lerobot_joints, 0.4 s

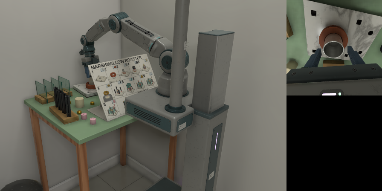R joints -7 62 -11 58 9 69 -10, 704 24 109, -14 -2 -99, 13 -99 0, 71. Torso joints 593. Base. Camera -674 960 617, 65 -67 -37, -71 -70 2
{"j1.pos": -7.4, "j2.pos": 62.1, "j3.pos": -10.8, "j4.pos": 57.8, "j5.pos": 9.2, "j6.pos": 68.8, "j7.pos": -10.0, "grip.pos": 64, "t1.pos": 592.7, "forward.pos": 0.0, "left.pos": 0.0, "turn_left.pos": 0.0}

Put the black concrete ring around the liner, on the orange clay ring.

{"j1.pos": -1.6, "j2.pos": 56.4, "j3.pos": -11.1, "j4.pos": 64.0, "j5.pos": 9.0, "j6.pos": 66.0, "j7.pos": -14.9, "grip.pos": 88, "t1.pos": 592.6, "forward.pos": 0.0, "left.pos": 0.0, "turn_left.pos": 0.0}
